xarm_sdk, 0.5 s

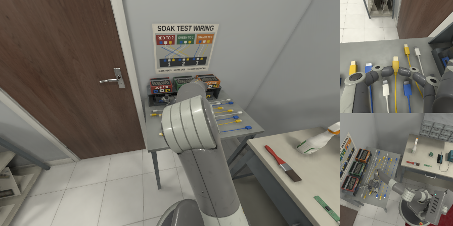R 548 391 47, -10 64 -76, 96 27 10, 9, tips 0 -19 158, 30 127 155, 0 14 159, -30 124 158. Base. Head 17 41. Camera 37 207 558, 71 20 -67, 28 -96 1
arm.set_servo_cartesian([547.8, 390.7, 47.0, 172.8, -39.8, 110.4])
arm.set_gripper_position(53)
arm.move_thumb(0.0, -18.7, 157.6)
arm.move_index(30.3, 126.6, 155.2)
arm.move_middle(0.0, 14.0, 159.3)
arm.move_ring(-30.3, 123.5, 158.1)
base.move(0.0, 0.0, 0.0)
head.move(16.5, 41.3)

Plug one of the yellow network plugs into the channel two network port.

arm.set_servo_cartesian([574.0, 341.2, 85.4, 173.8, -39.6, 90.9])
arm.set_gripper_position(0)
arm.move_thumb(0.0, -0.7, 146.2)
arm.move_index(30.3, 126.6, 155.3)
arm.move_middle(0.0, -13.6, 140.5)
arm.move_ring(-30.3, 123.3, 158.4)
base.move(0.3, 0.0, 0.0)
